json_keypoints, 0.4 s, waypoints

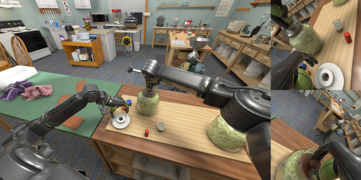R 566 152 187, 5 1 -100, 99 9 5, 19, tips 15 31 124, 23 65 125, 6 64 125, -10 43 56, -22 42 51. L 392 266 93, 1 0 -100, -83 56 0, 68, tips 15 -6 124, 23 -88 126, 6 -88 125, -10 -40 66, -22 -39 59. Base. Camera 102 38 558, 71 32 -63, 41 -91 0
{"right": {"points": [559.7, 151.5, 306.9, 546.6, 150.6, 186.0, 585.3, 154.1, 188.0], "thumb": [14.9, 30.7, 123.6], "index": [23.1, 64.9, 124.8], "middle": [5.8, 64.2, 124.9], "ring": [-10.0, 43.1, 56.0], "little": [-21.8, 41.8, 51.1]}, "left": {"points": [391.6, 265.8, 213.3, 356.1, 291.0, 93.2, 428.5, 241.6, 93.4], "thumb": [15.1, -5.6, 124.4], "index": [23.5, -88.1, 125.6], "middle": [6.3, -88.3, 125.3], "ring": [-10.2, -39.7, 65.7], "little": [-21.7, -39.4, 59.3]}, "base": [0.0, 0.0, 0.000]}

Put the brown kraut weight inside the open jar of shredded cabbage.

{"right": {"points": [559.5, 151.0, 306.8, 542.7, 150.1, 185.7, 588.8, 154.0, 188.1], "thumb": [14.8, 25.8, 123.7], "index": [23.1, 69.6, 125.1], "middle": [5.8, 68.8, 125.0], "ring": [-10.1, 43.3, 55.8], "little": [-21.3, 41.0, 51.3]}, "left": {"points": [391.7, 265.4, 213.3, 356.0, 290.7, 93.2, 428.7, 241.1, 93.4], "thumb": [15.2, -5.3, 124.4], "middle": [6.3, -88.4, 125.3], "ring": [-10.3, -39.8, 65.7], "little": [-21.0, -39.5, 59.9]}, "base": [-0.1, -0.2, 0.000]}
